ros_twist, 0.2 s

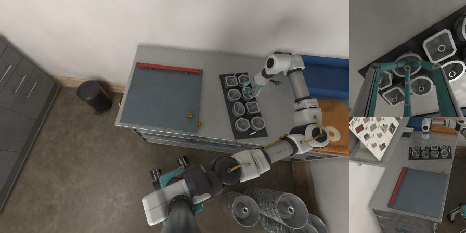R 390 -669 46, 2 1 -100, -22 98 0, 14, tips 0 -14 199, 11 6 199, -12 6 199. Base. Camera 116 -34 912, 33 -13 -93, -38 -92 -1

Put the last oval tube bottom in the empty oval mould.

twist: {linear: {x: 0.000, y: 0.000, z: -0.004}, angular: {x: 0.00, y: 0.00, z: 0.00}}
gripper: {position: 0.015}
thumb: {thumb_x: 0.000, thumb_y: -0.029, thumb_z: 0.009}
index: {index_x: 0.038, index_y: 0.023, index_z: 0.013}
middle: {middle_x: -0.037, middle_y: 0.022, middle_z: 0.013}
cmd_vel: {linear: {x: 0.000, y: 0.000}, angular: {z: 0.00}}
